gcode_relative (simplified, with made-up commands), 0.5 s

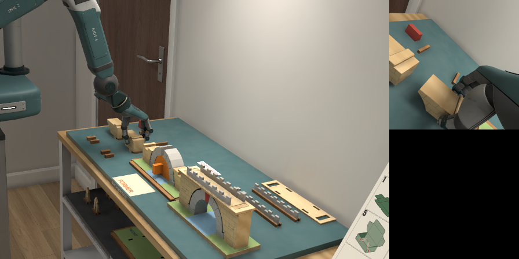R 41 534 56, -1 0 -100, 0 100 0, 35, tips 15 21 124, 21 71 125, 4 72 125. Base. Camera 1578 -203 732, -79 50 -35, 51 86 7

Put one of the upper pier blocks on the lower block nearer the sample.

G91 G1 X1.6 Y-0.6 Z50.7 A0.0 B0.0 C0.0 S20.6
M100 (middle) -0.1 -1.1 -0.1
